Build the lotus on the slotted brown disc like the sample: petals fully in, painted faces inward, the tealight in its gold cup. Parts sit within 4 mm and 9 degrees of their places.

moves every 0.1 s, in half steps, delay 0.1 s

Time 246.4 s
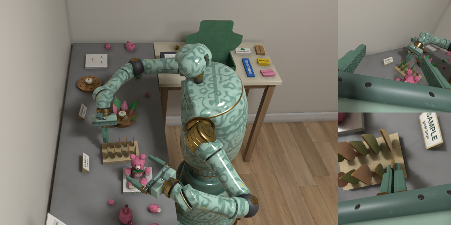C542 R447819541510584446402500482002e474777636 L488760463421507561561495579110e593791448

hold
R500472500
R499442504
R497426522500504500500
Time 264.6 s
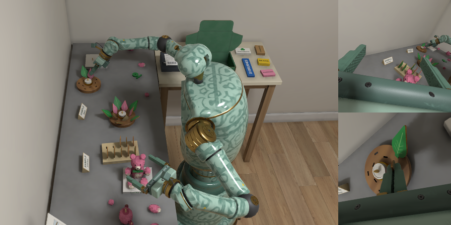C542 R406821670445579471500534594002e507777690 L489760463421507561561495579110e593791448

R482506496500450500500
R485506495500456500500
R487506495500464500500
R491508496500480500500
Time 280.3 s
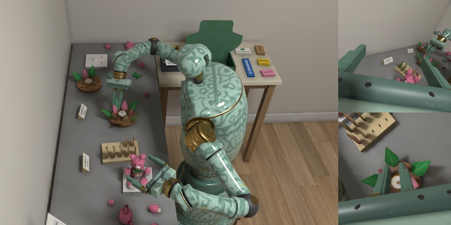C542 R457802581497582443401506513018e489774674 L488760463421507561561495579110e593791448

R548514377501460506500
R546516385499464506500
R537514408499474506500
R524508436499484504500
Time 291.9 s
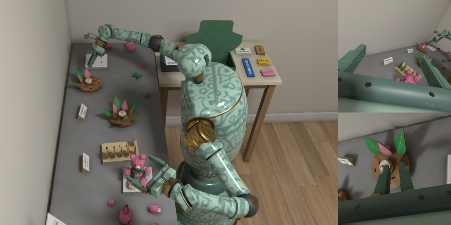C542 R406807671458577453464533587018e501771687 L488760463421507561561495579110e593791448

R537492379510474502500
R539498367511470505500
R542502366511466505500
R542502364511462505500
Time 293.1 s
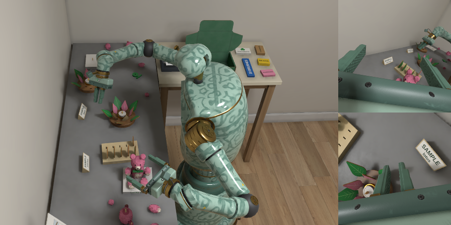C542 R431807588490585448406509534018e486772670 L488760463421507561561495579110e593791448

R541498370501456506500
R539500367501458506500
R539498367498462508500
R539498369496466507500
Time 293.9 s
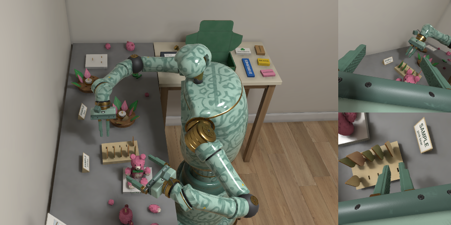C542 R447807537510585448401502484018e473771634 L488760463421507561560495579110e593791448

R511496461
R503498486
hold
hold
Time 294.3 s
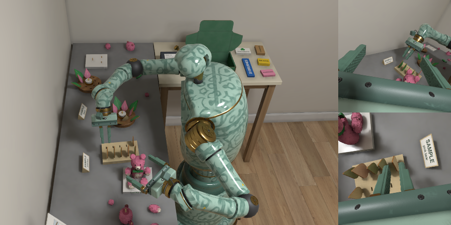C542 R449807530510584447402500481018e473770625 L488760463421507561561495579110e593791448

hold
hold
R502522492
R501542486500498500500
R500550482498498500500
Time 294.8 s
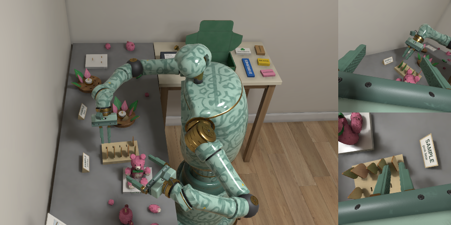C542 R449810529510584447402500481018e473773624 L488760463421507561561495579110e593791448

R501542486498498500500
R502530490
R503520495
R501510496
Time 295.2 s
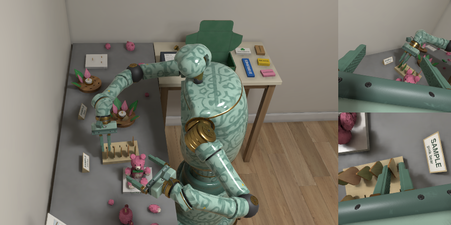C542 R449817527511584447402500480018e474776622 L488760463421507561561495579110e593791448

hold
hold
R502498502500500500482
hold
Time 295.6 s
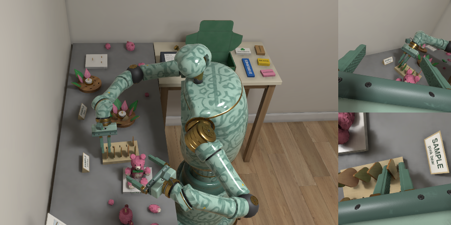C542 R449819526511584447402500480018e474777622 L488760463421507561561495579110e593791448

hold
hold
hold
hold
R500472500
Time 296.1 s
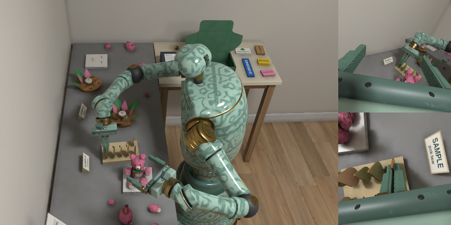C542 R449819526511584447402500480002e474777622 L488760463421507561561495579110e593791448

R499444504
R495428523500506500500
R491430551500512498500
R483440586501522494500
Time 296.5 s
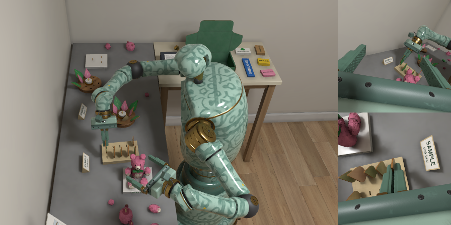C542 R448806531509584446401500484002e473770627 L488760463421507561561495579110e593791448

R479450614500530490500
R475462630499538487500e518498615
R475468632499544485500e526502612
R473476633499550485500e535500610
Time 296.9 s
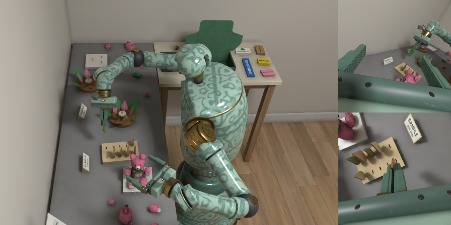C542 R443797557501583444401509510002e476768650 L488760463421507561561495579110e593791448

R473484633497550485500e543504604
R472490635496552483500
R474496636494554482500
R472500637492556482500
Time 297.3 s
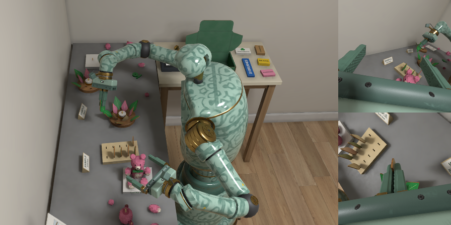C542 R437794584489581443413520545002e486770671 L488760463421507561561495579110e593791448

R472500637490556481500
R472498635488558481500
R473500633485558482500
R473500633483554482500
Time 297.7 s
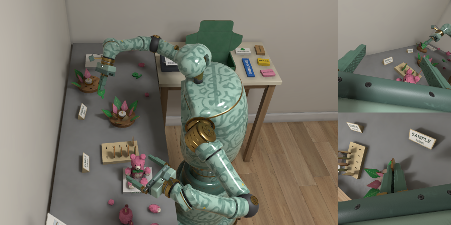C542 R431794612476578443442536573002e500772686 L488760463421507561561495579110e593791448

R472500637482554482500
R473504633481550484500
R475510634481548484500
R475518632479546485500
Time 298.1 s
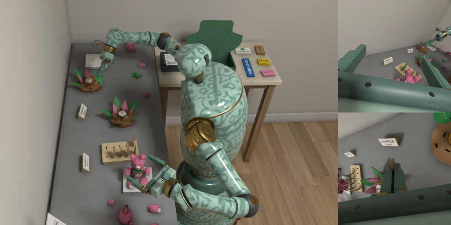C542 R425795641465574443478553582002e511772694 L488760463421507561561495579110e593791448

R474526629479546485500
R474536627480542487500
R475544623480536487500
R477552612484530490500
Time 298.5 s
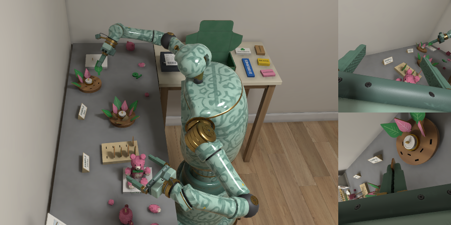C542 R419803668455569443508566574002e516774696 L488760463421507561561495579110e593791448

R481556588487524493500
R484556544493514496500
R489548504
R494528490
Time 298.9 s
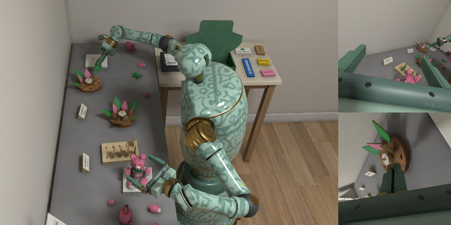C542 R416813680451567444518571568002e514777694 L488760463421507561561495579110e593791448

hold
R500500498
hold
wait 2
R488504499
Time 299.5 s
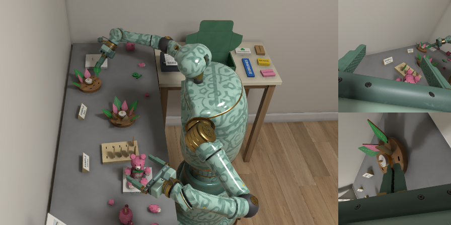C542 R415815679451567444518570569002e513779694 L488760463421507561561495579110e593791448

R475510501
R473514502
R481512504500502502500
R489508506
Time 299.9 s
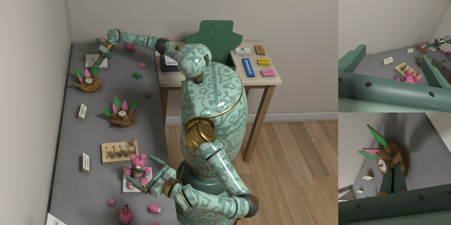C542 R411817679451567444518570569002e507780690 L488760463421507561561495579110e593791448

R492504507
R495504505
R495504503502502500500
R502504500504510509500
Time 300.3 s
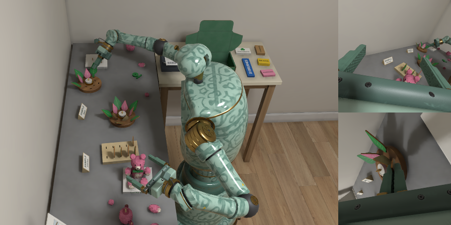C542 R409819680450567444518571568002e506780689 L488760463421507561561495579110e593791448

R509504498506518518500
R516506493507524524500
R517508489507524522500
R513506488505514513500
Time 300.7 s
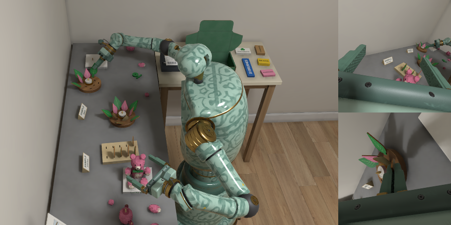C542 R410819680436561453518571568002e517783695 L489760463421507561561495579110e593791448

hold
hold
hold
hold
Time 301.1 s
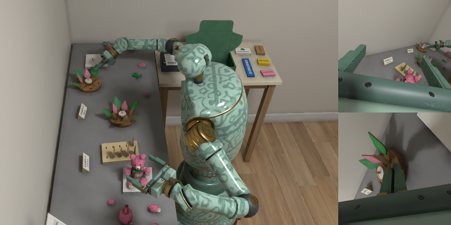C542 R412820678430558459518571568002e523783697 L488760463421507561561495579110e593791448

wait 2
R500500498500498498500
R498502498498496498500
R494504499498490498500
R490502500500484500500
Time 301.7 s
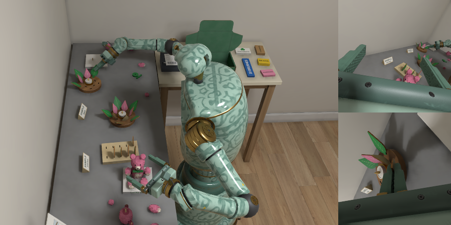C542 R411820678432559457518571568002e522783697 L488760463421507561561495579110e593791448

R485502503500478500500
R481502502500474500500
R482502500500474500500
R486502499500480500500
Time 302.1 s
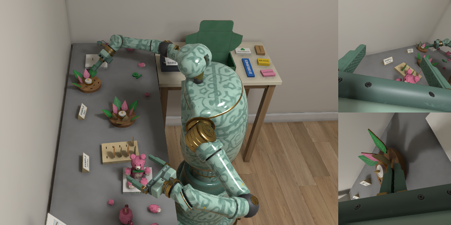C542 R408820678442559444504571570002e510784690 L488760463421507561561495579110e593791448

R494504499502494502500
R503506497502506502500
hold
hold
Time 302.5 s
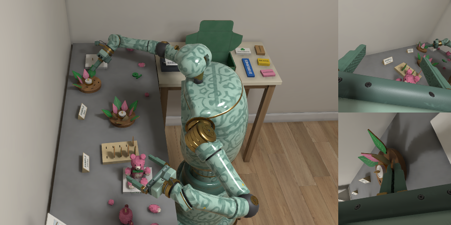C542 R407821678441558444503571571002e509784690 L489760463421507561561495579110e593791448

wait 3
R500502498
R501504496
hold
hold
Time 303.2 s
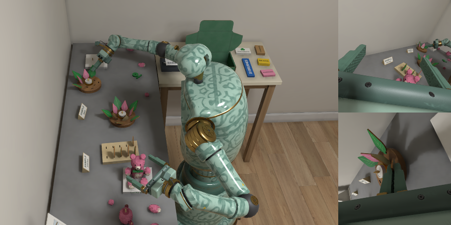C542 R408821678441558444503571571002e510785690 L488760463421507561561495579110e593791448

R500500500500500500500
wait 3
R500500500500500500516
hold
hold
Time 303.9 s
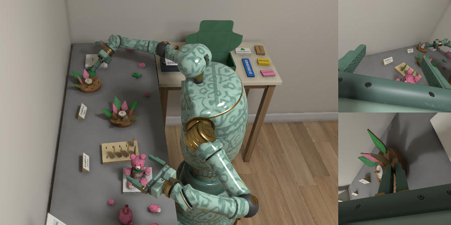C542 R407821678441558444503571570018e510785690 L488760463421507561561495579110e593791448

hold
R505492507
R513478523500500498500
R525460536
R534444542502498500500
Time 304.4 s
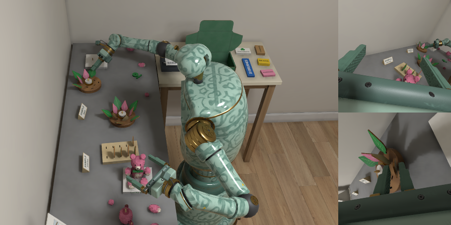C542 R409818681442559444504571571018e512782692 L488760463421507561561495579110e593791448

R541438519505494503500
R547444463511484505500
R553456409519474506500
R554464383525466508500
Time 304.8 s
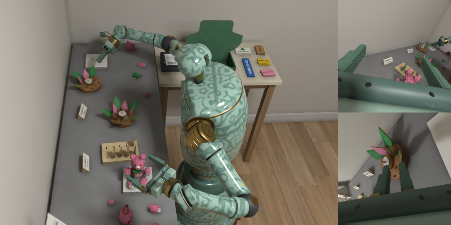C542 R418807679444561443496566575018e521777698 L488760463421507561561495579110e593791448

R556472375526460510500
R557480373526456512500
R557486371526452512500
R557492373526450512500
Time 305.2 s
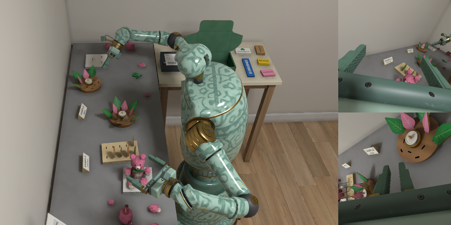C542 R430802654456568442469549581018e525774700 L488760463421507561561495579110e593791448

R559498372524448513500
R557500373521446515500
R559502372521442515500
R557502371519440515500
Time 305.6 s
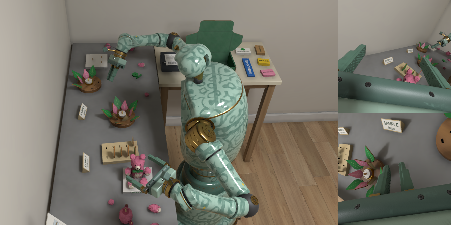C542 R442801627471575441436531571018e517776696 L488760463421507561561495579110e593791448

R559502372517440514500
R559500374515440514500
R559500374512442513500
R557504373509442514500
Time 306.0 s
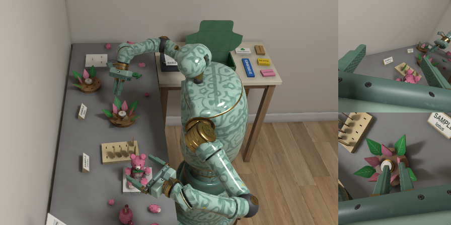C542 R454802600488580442409515539018e502777686 L488760463421507561561495579110e593791448

R557508373506446511500
R556510375504450511500
R556512375502454511500
R555514379500460508500
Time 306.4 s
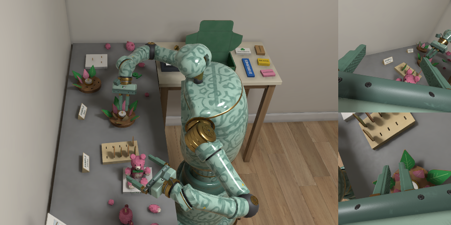C542 R467804574503583444400505502018e486779668 L488760463421507561561495579110e593791448

R548512394499468506500
R537510418499478504500
R522508446499488504500
R510504475
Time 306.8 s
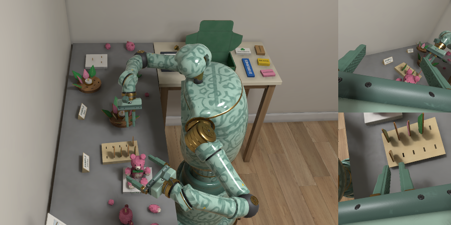C542 R476807554511584446402501481018e478780652 L488760463421507561561495579110e593791448

R501500494498500500500
hold
hold
hold
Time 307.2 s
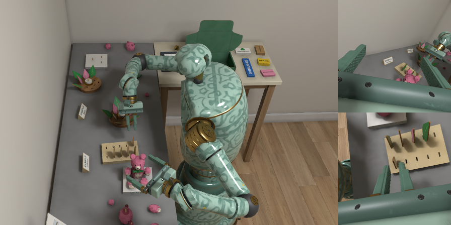C542 R476807552511583446402500480018e478780652 L488760463421507561561495579110e593791448

hold
hold
R502500502
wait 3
R504524491
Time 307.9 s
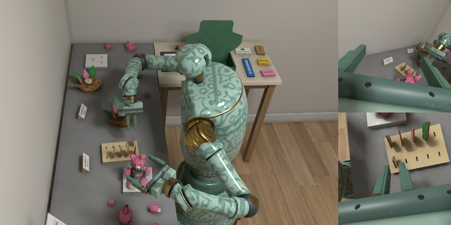C542 R476807552511583446402500480018e478780652 L488760463421507561561495579110e593791448

R506548481
R509556477
R508550481500498502500
R505538487
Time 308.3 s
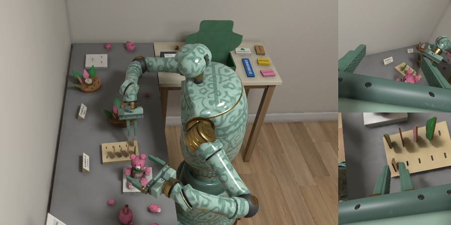C542 R478816549511583446402501480018e479786649 L488760463421507561561495579110e593791448

R502524492
R501510496
hold
hold
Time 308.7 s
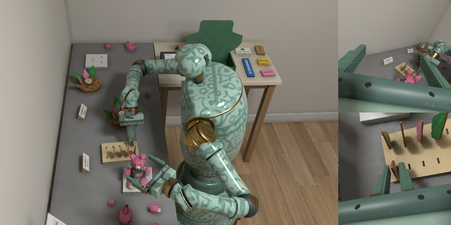C542 R478821547511583446402500479018e479788648 L488760463421507561561495579110e593791448

R502500500500500500482
hold
hold
hold
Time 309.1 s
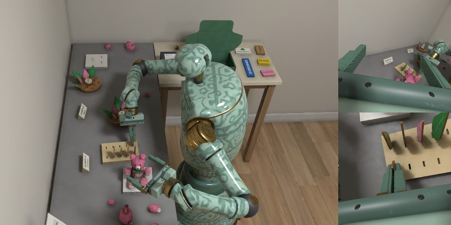C542 R478821547511583446402500479002e479788648 L488760463421507561561495579110e593791448

hold
hold
R500472500
R500442502
R497420505
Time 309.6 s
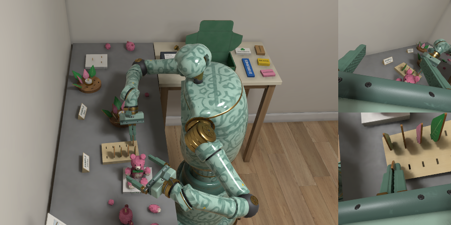C542 R478815547511583446402500480002e478784648 L488760463421507561561495579110e593791448

R495416515500504498500
R479430547503518495500
R462448582506534491500
R451466604509550488500
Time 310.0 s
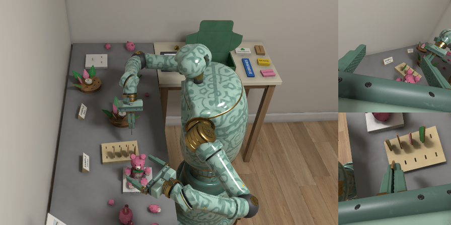C542 R473801556507584446400503492002e479776655 L488760463421507561561495579110e593791448

R447480609509560486500
R445488611509566486500
R445494611507568485500
R447496611505570487500
